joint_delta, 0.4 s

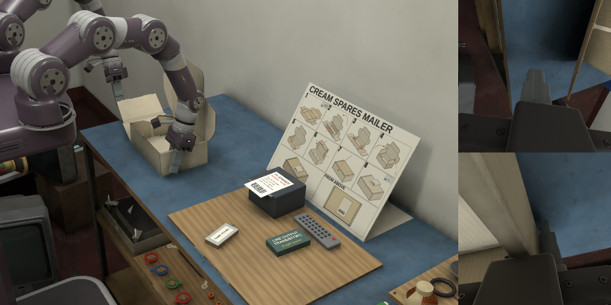R joints -12 65 26 64 3 46 13, 423 -106 782, -35 -4 -94, -6 -100 6, 16. L joints 30 61 15 79 31 45 -64, 435 310 841, -5 -45 -89, -14 -88 45, 0. Torso joints 769. Base. Camera -222 -1404 1673, 48 72 -50, 84 -55 1

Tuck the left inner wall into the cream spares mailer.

R498526487478498532500499 L512543503470531494527500 B500500500
